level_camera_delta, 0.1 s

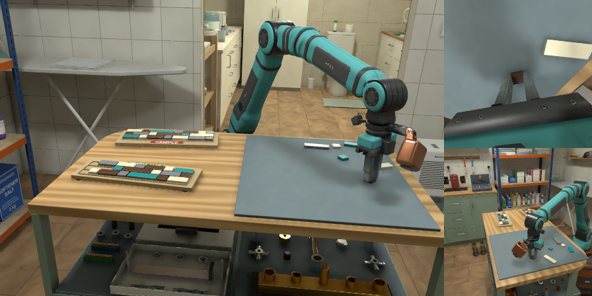R 416 466 996, 0 100 0, 80 0 60, 24. Camera 492, 1 37 93, 100 -2 0

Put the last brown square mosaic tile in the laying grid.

R489481501500498500476
